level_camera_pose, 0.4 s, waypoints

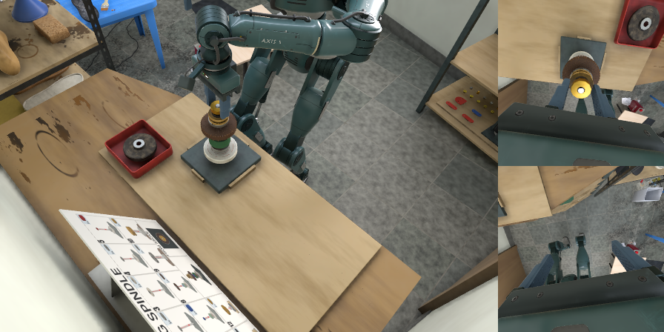R -197 596 977, 0 100 0, -75 0 66, 110. L -55 631 594, 0 100 0, -63 0 78, 42. Base. Camera 857, 2 83 56, 100 -3 0
R451649494500600500425500566110 L486658399500600500437500578042 B500500500

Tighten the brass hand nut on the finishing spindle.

L486658399500600500400500502042
